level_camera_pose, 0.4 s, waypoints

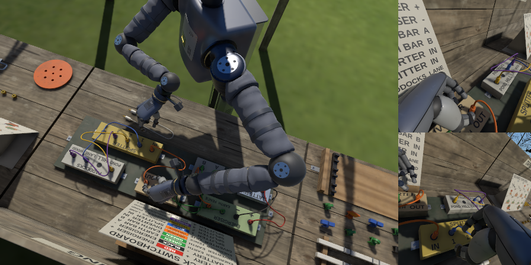R -129 908 447, -2 98 -19, -86 -11 -50, 16, tips 15 25 124, 15 69 126, 6 44 74, -10 41 66, -22 39 60. L -107 946 225, -42 76 49, 76 -1 65, 17, tips 15 -25 124, 15 -69 125, 6 -44 74, -10 -40 66, -21 -40 59. Base. Camera 1081, 8 90 43, 100 -9 0
R468727362498598481414489450016t500500500i500500500m500500500r500500500l500500500 L473736306458576549576499565017t500500500i500500500m500500500r500500500l500500500 B500500500

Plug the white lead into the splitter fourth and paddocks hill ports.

R459730372475596510429489431017t501500500m500500499 L480732308458576549576499565017m500501500
